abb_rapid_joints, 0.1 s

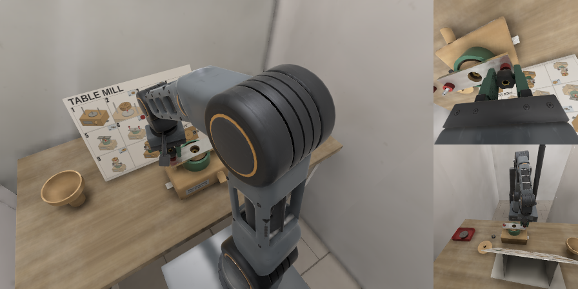R joints -8 3 120 0 56 -161, 412 48 169, 0 0 -100, 19 98 0, 31. Torso joints 488. Base. Camera 7 127 662, 56 -33 -76, -51 -86 0
MoveAbsJ [-7.8,3.3,120.2,-0.3,56.3,-160.9], vmax, fine, tool0;
g_MoveTo 31.4;
Set_torso [488.0];
Set_base [0.0,0.0,0.0];

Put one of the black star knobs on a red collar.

MoveAbsJ [-7.8,3.7,120.6,-0.3,55.6,-160.9], vmax, fine, tool0;
g_MoveTo 0.9;
